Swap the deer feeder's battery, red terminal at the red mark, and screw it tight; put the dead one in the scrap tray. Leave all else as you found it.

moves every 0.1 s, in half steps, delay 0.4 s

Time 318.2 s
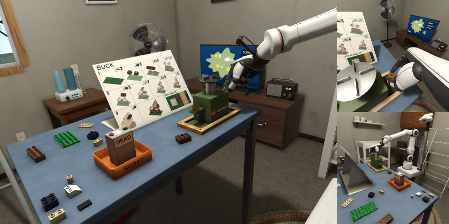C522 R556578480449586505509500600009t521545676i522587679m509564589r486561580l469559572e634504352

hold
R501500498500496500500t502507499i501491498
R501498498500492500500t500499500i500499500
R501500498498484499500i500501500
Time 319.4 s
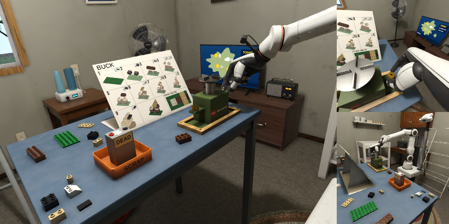C522 R555578480450587496493500600015t522542676i522591679m509564589r486561580l469559572e631504356

R500502506500454500500m500500503r500500503l501500503
R495502507500438500500m500500503r500500503
R495504509500426500500m500500503r500500503l501500502
R495504507497422501500m499500503r500500503
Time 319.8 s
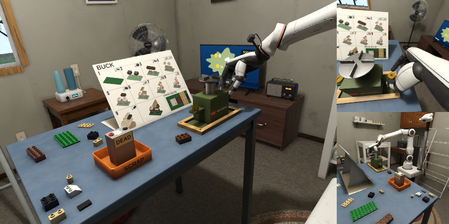C522 R555578481454587481462500593019t522539676i521596678m509563599r486557588l469556581e628504364

R493504506497420501500m499500503l500500501
R492504505498422499500
R490504503498426499500
R492504499496430499500m500500501
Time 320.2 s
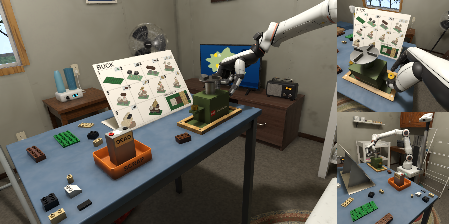C522 R555578481468587464424499565018t522539676i522595678m509562603r486557592l470556584e625507383

R493504497496440499500
R494504498496466499500
R499502497496488499500
hold
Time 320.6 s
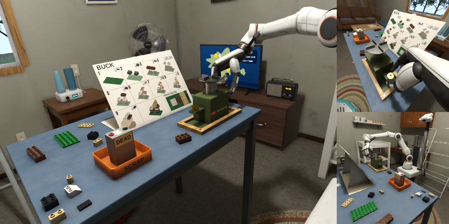C522 R554578482489588453402499521018t522539676i522595678m508562605r486557594l470556585e618518409

hold
R501504498
hold
hold
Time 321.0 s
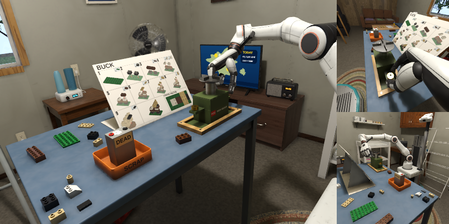C522 R554577482503587451400499493018t522539676i522595678m509562605r486557594l470556585e613528420

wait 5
R503502497m499500500
hold
hold
Ri501499499
R503500497t500504500i501494500
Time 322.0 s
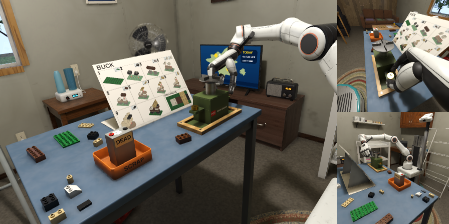C522 R554578482503587450400499493018t522539676i522595678m509562605r486557594l470556585e613529421

R504502495500502500500i501496500
Rt500504500i500496500
R501502496500504500500t500503500i500499500
R503500499500506500500t500503500m499500500
R503500499500508500500t499504500
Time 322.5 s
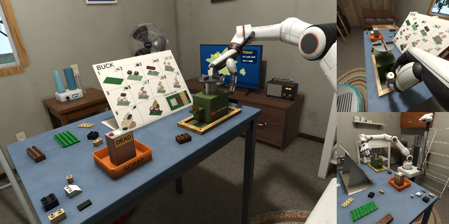C522 R555578481503587450400499493016t522540676i523593678m508562605r486557594l470556585e613528421

R505500498502526501500i499499499
R508502497502546501500t500502499i500495498m501500500
R510500495502562501500t501508498i500490498m501500497r500500497l501500497
R510500495502572501500t502512496i501485496m501500495r500500496l501501496
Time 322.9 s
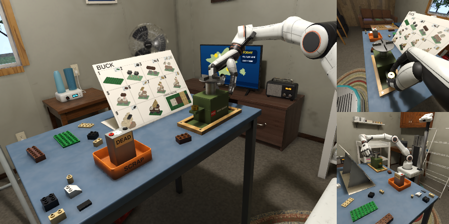C522 R555578481502586450400500496011t522544676i523591679m508562605r486557594l470556585e614527419

R511500494502578501500t502513496r500500496
R512500492502580501500t502514496i501486496m501500495r500500496l501501496
R511500489502584501500m501500496r500500496
R509500488504580500500m500500496r500501496l500501497
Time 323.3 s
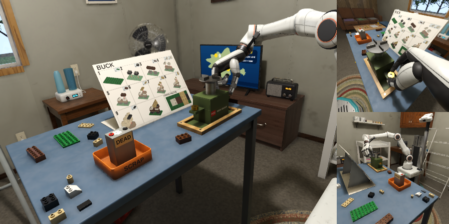C522 R555578481488586451403500525008t521546676i523589678m508562604r486557593l470556584e619518408

R508500490504564500500m500500496r500501496l500501497
R505500491503550499500
R505500493501542498500i502485496m500500496r500501496l500501497
R505500493501538498500m500500496l500501497
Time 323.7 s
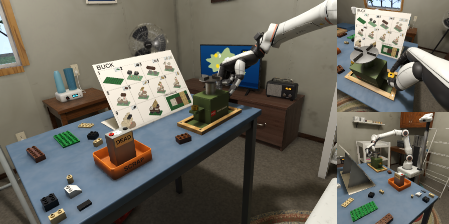C522 R555578481465586463428501570007t521546676i522588678m509562598r486557588l470557579e625506381

R503502493501538498500
R503502493501538498500m500502498r499502498
R502500494501536498500
R502500494501532498500
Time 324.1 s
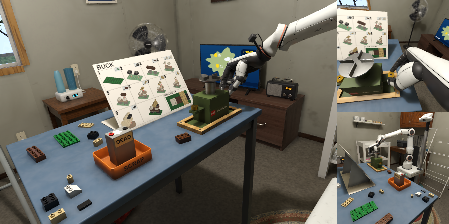C522 R556578480451586484469501595007t521547676i522588678m509562593r486558583l470558575e628504363

R502502494501530498500
R502502494501530498500
R501500496501520498500
hold
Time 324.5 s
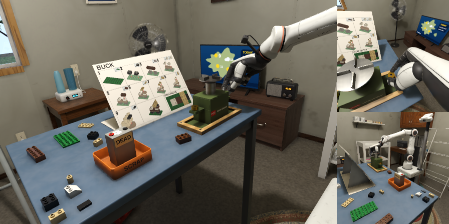C522 R556578480449586496493501600008t521547676i522588678m509563590r486560580l469559573e632504355

hold
R503500499500498500500t502511497i502488496
R504500500500492500500t501505499i501495499
R504500501498482499500t500499500i500501500
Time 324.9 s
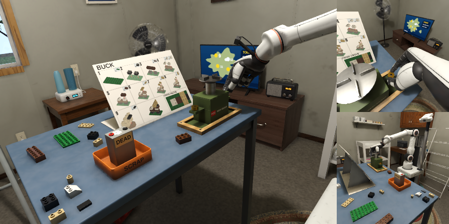C522 R556578480450586509516500599008t521547676i522588678m509564589r486560580l469559573e634505351

R503500503498474499500
R503502503500470500500t499498500i499501500
R502502505502466501500t499498500i499502500
R500502506500464500500t500496500i500503500
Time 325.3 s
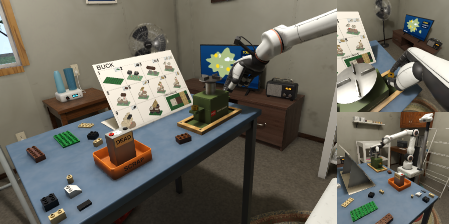C522 R556578480450586508516499599009t521547676i523588678m509564590r486560580l469559573e634505351

R500502506500462500500t500497500
R498500506501462503500m500500503r500498503l501498503
R498500506501460503500t500499500i499500499m500498509r500497509l500499505
R500500506499460502500m500499506r500498508l500499504
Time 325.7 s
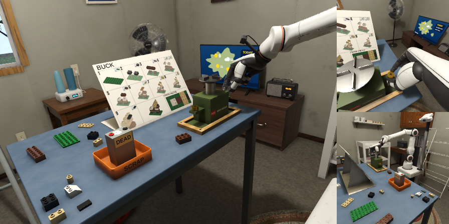C522 R556578480450587497494500600013t521544676i522591679m509564590r486560580l469559573e631504355

R500500506499454502500m500497507l501498507
R495502507500436500500t501499500m499498506r500500503
R493502508500422500500r500500503l501499505
R492502510499420502500m500500503r500500503
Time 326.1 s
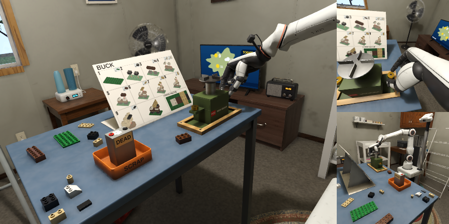C522 R556578480453587483466500594016t521541676i522594678m509563594r486558584l469557576e628504364

R493502508499422502500i500499500m500501503r500500503l500500502
R492502505497422501500
R490502503497424501500
R489502500497428501500m500502502
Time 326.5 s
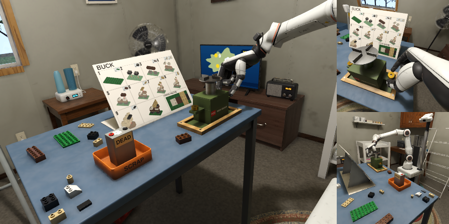C522 R556578481463587468434500575016t521540676i521594678m509560601r486557590l470555582e625507384

R490502498496442500500
R494502498496468500500
hold
hold
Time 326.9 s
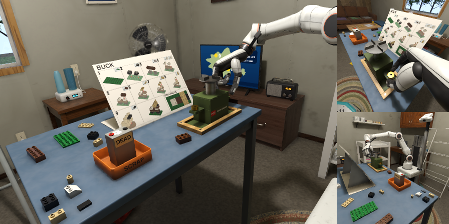C522 R555578481490588453402500520016t521540676i522594678m509560604r486557593l470555585e618519409

hold
hold
Rt500501500
R501502498500502500500t500504500i500496500
